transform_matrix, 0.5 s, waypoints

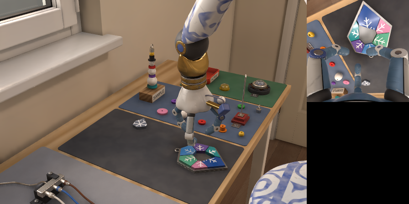R 422 -118 821, -6 -8 -100, 73 67 -10, 46, tips 0 -31 133, 26 15 132, -28 16 133. Base. Camera 114 586 1322, 47 -75 -47, -85 -52 -1
matrix: -0.676 0.735 -0.061 0.422 0.737 0.672 -0.078 -0.118 -0.016 -0.097 -0.995 0.821; gripper: 0.046; thumb: 0.000 -0.031 0.133; index: 0.026 0.015 0.132; middle: -0.028 0.016 0.133
base: 0.000 0.000 0.000

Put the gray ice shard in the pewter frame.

matrix: -0.714 0.700 -0.006 0.582 0.700 0.714 -0.011 -0.135 -0.003 -0.011 -1.000 0.816; middle: -0.027 0.016 0.132
